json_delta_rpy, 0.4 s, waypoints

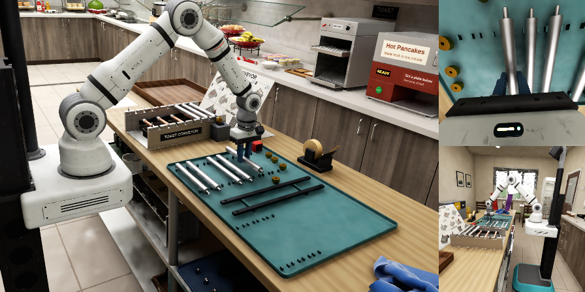R 613 -31 45, 0 0 -100, -100 -3 0, 22. Base. Camera -152 -1054 635, 50 77 -39, 85 -52 6

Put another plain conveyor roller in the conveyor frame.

{"arm": {"position": {"x": -15.5, "y": 65.0, "z": 74.7}, "rotation": {"roll": -0.2, "pitch": 0.0, "yaw": 0.0}, "grip": 0.00}, "base": {"forward": 0.1, "left": 0.0, "turn_left": 0.0}}
